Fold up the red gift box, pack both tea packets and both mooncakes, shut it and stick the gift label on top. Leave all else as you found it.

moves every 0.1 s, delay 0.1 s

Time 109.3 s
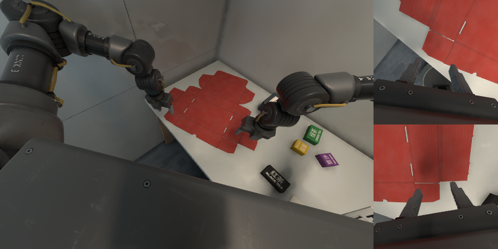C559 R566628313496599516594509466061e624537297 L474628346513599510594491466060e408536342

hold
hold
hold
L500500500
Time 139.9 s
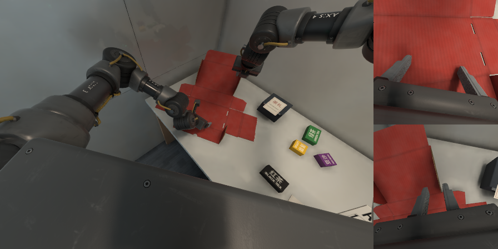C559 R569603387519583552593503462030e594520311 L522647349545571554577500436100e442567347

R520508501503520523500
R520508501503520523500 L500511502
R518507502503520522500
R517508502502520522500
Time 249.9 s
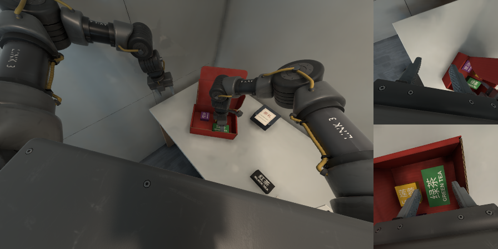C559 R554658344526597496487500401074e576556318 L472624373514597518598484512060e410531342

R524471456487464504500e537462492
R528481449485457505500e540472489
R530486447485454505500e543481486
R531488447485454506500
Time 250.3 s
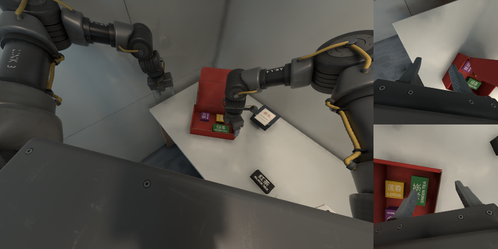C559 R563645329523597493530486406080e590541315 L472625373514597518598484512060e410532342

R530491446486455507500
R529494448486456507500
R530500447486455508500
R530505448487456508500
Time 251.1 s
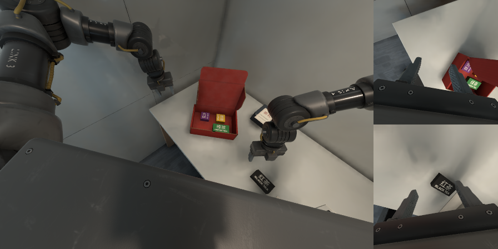C559 R587644287518597484598483508080e622539300 L472624373514597518598484512060e410531342

R527512452489458510500e541527462
R518508468493472507500e529522470
R507503487e514511485
R500500499
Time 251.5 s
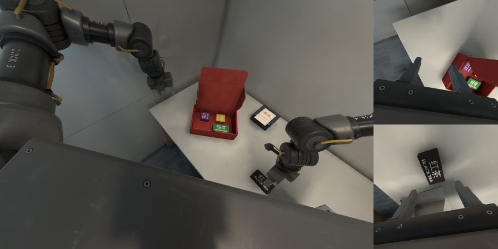C559 R597649270516597479583499556080e637549286 L472624373514597518598484512060e410532342

hold
hold
hold
R500521501
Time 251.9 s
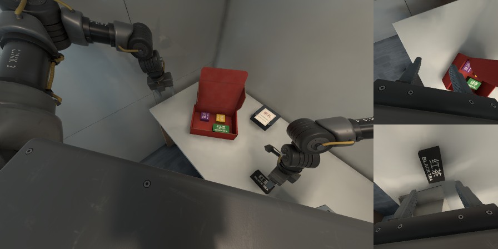C559 R597649269515597479580500560080e637550286 L472625373514597518598484512060e410532342

R499541502
R498552502
R498549502e498545492
R499537500
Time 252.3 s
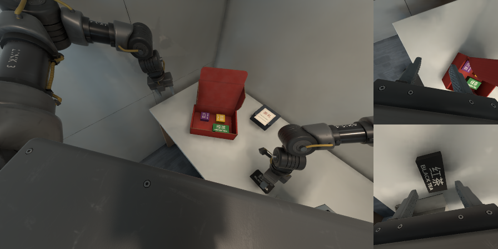C559 R597660270515596479580500560080e635561287 L472624373514597518598484511060e410532343

R500521499
R500509500
hold
hold
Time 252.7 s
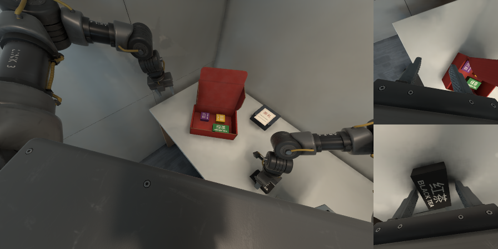C559 R597673270516596479580500560080e635571284 L472624373514597518598484512060e410532343

R500499500500500500497
hold
hold
R500500500500500500497
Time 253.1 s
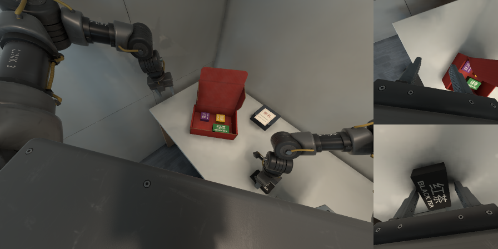C559 R597673270516597479580500560077e635571284 L472625373514597518598484512060e410532342

hold
R499500500500500500497
hold
R500500499500500500497
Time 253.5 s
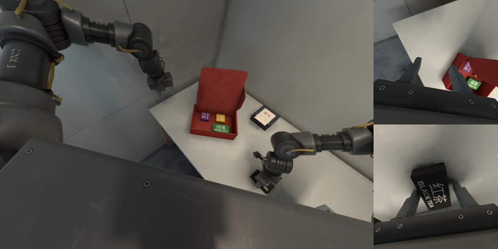C559 R597673270516597479580500560071e635571284 L472625373514597518598484512060e410532342

hold
R500500500500500500497
hold
R500500500500500500497
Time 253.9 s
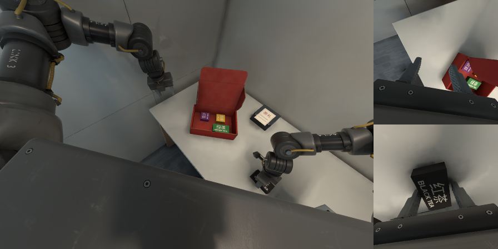C559 R597673270516597479580500560065e635571284 L472624373514597518598484512060e410532342

hold
R500500500500500500497
hold
R500499500500500500497
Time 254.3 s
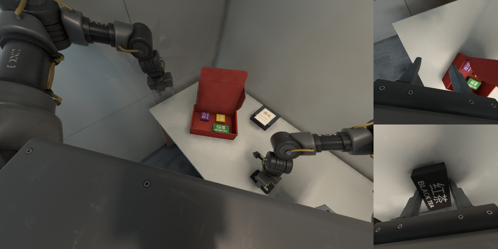C559 R597673270516597479580500560059e635571284 L472625373514597518598484512060e410532342

hold
R500500500500500500497
hold
R500500500500500500497
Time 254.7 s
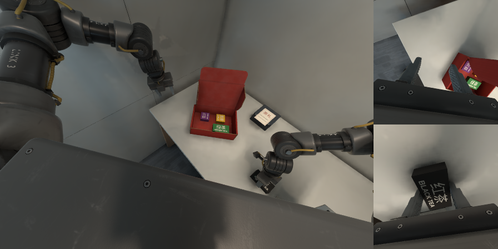C559 R597673270516597479580500560055e635571284 L472625373514597518598484512060e410532342

hold
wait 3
R500478500
R499455501500501500500
R496443507501503500500
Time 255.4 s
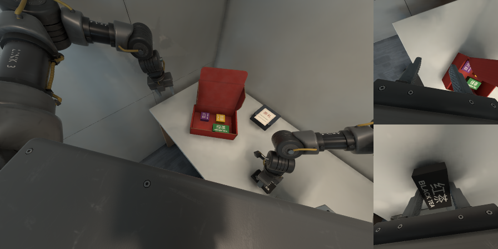C559 R596668270515597479580500560054e635569284 L472625373514597518598484512060e410532342

R490448514500507500500
R481461528500519500500e490463516
R474477540499531500500
R469489548499538500500
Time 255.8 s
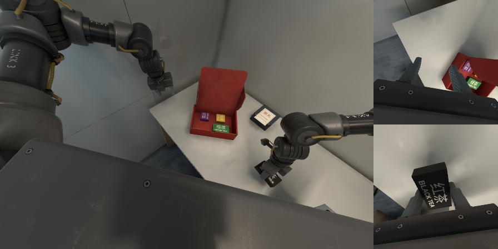C559 R591650278511597477590500544054e635553288 L472624373514597518598484512060e410532343

R468495549499539500500
R466497548500539500500
R464498548500540500500
R461499546501540500500
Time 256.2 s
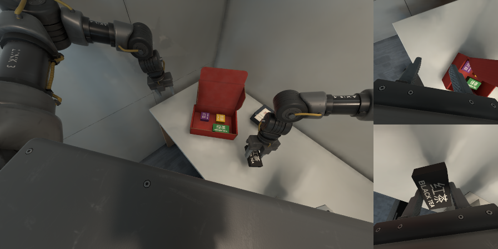C559 R580648294500596474600500498054e629550294 L472624373514597518598484512060e410531342

R460501543501539500500
R457501542500539500500e478509516
R456502542500539500500e476508516
R457501541500539500500
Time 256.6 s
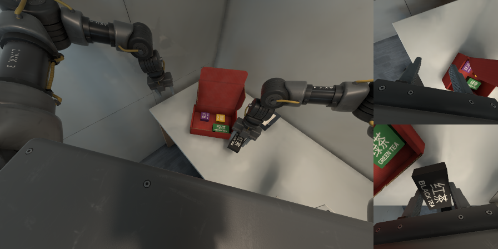C559 R561648315484596479580500440054e620554301 L472624373513597518598484512060e410531342

R457501541501539500500
R457502541501539500500
R457502542501539500500
R458503542500539500500
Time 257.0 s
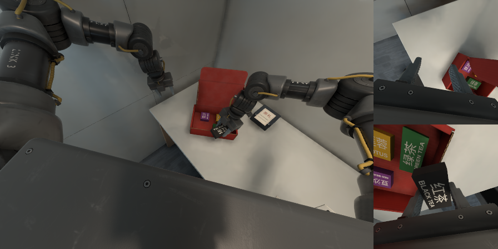C559 R543649331476597490537500407054e610559307 L472625373514597518598484512060e410532342

R459506541500538500500
R466519535501530500500
R474534526501521500500
R486548515501511500500
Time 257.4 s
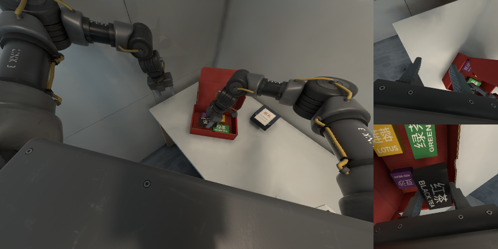C559 R529652345474596501494499400054e595566312 L472625373514597518598484512060e410532342

R496553505e480530498
R502541500e489521497
R502524499501500499513e494513497
R501509500
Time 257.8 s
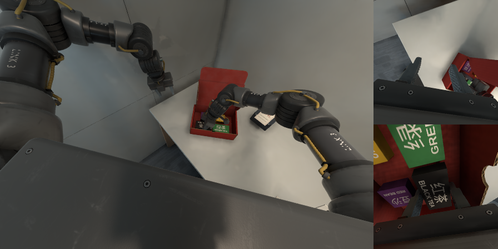C559 R526671349474596504484499401054e586577311 L472625373514597518598484512060e410532342

hold
hold
hold
hold
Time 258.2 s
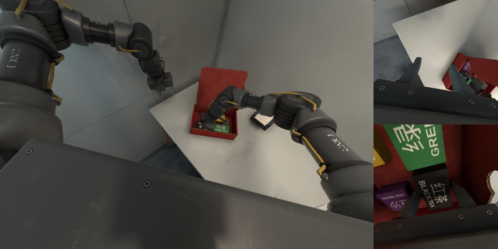C559 R526673349475597504484500401067e586579311 L472625373514597518598484512060e410532342

R500500499
hold
hold
hold
R500477500 L513512506493487492460
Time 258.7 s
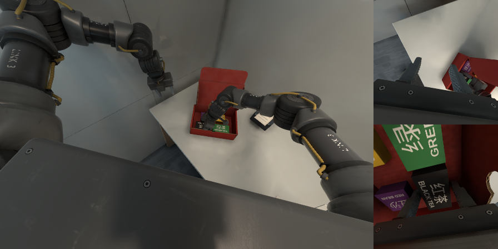C559 R526673349475597504484500401067e586579311 L472625373514597518598484512060e410532342

R501454500500500500493 L526523511487474484460
R502440504501499501500 L532530514482467480460
R504441506503498503500 L532530515480467480460
R508442512508497507500e531468497 L532530516478467482466
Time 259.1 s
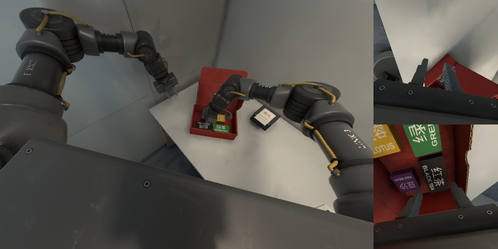C559 R526658349474596505485501401060e590570312 L480632377526596510587472541034e411541344

R514445517512496510500 L532529515476468483500
R518446522515496512500 L533529515474469485500
R520447525515496512500 L533529515472470486500
R520448525515496511500 L533528514471471487500
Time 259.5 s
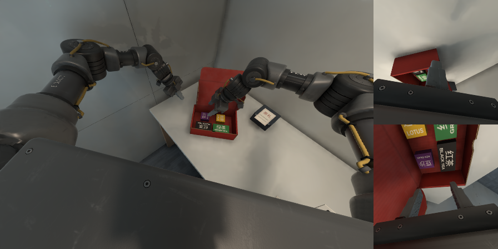C559 R532633357460590520489516402060e605559309 L495645384550587493547479586000e419559345

R520447526516496511500 L533529511470473489500
R519448524517496510500e532487480 L536529505479482493500
R520447524517496510500e528488481 L538528500490491497500
R521446524518496510500e526490481 L526519498497497499500
